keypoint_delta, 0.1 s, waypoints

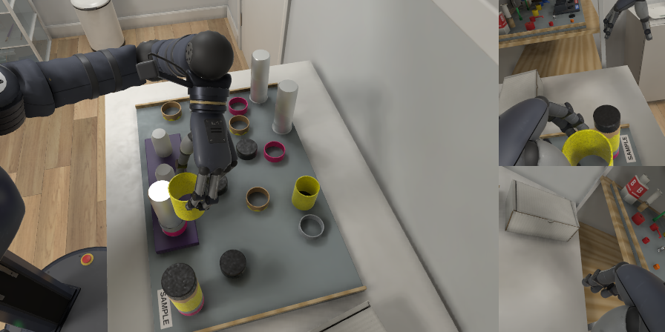R -158 519 -69, 0 100 0, 98 0 -22, 96, tips 15 -12 123, 21 106 124, 4 106 125, -13 107 122, -28 104 102. L -96 497 294, -41 89 -22, -47 1 88, 53, tips 15 -13 124, 24 -81 125, 6 -81 125, -10 -43 56, -22 -42 51. Base. Camera 772, 2 83 56, 100 -2 0

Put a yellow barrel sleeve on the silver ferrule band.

R499500501501499500501499500 L441490535505500487491500513t501486498i499507499m500506499r500500500l500500500 B500500500
